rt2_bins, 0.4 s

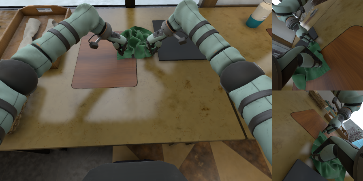R 659 -107 24, 0 0 -100, 8 100 0, 0, tips 12 31 105, 14 42 105, 5 38 53. L 656 35 26, 0 -2 -100, -17 99 -2, 0, tips 9 -37 105, 14 -41 105, 5 -38 54. Base. Head -3 46. Camera 208 -4 483, 48 -4 -88, -5 -100 1

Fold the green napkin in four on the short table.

0 127 128 141 128 128 128 255 128 128 128 128 128 128 128 128 128 128 129 141 128 128 128 255 127 142 132 126 115 133 128 129 132 128 128 128 128 128
